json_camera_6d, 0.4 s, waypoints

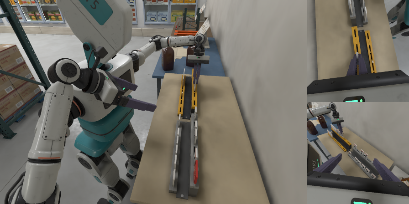R -40 -19 589, 69 20 69, 51 54 -67, 128. L 273 -131 1077, -4 96 29, -98 -9 16, 6. Base. Camera 734, -3 -78 -62
{"right": {"position": [-0.040, -0.019, 0.589], "rotation": [0.511, -0.816, -0.271, 0.510, 0.541, -0.669], "gripper": 0.128}, "left": {"position": [0.273, -0.131, 1.077], "rotation": [-0.184, 0.278, -0.943, -0.982, -0.092, 0.164], "gripper": 0.006}, "base": [0.000, 0.000, 0.000]}

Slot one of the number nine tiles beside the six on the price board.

{"right": {"position": [-0.040, -0.019, 0.589], "rotation": [0.511, -0.816, -0.271, 0.510, 0.541, -0.669], "gripper": 0.128}, "left": {"position": [0.274, -0.123, 1.081], "rotation": [-0.184, 0.277, -0.943, -0.982, -0.092, 0.165], "gripper": 0.000}, "base": [0.000, 0.000, 0.000]}
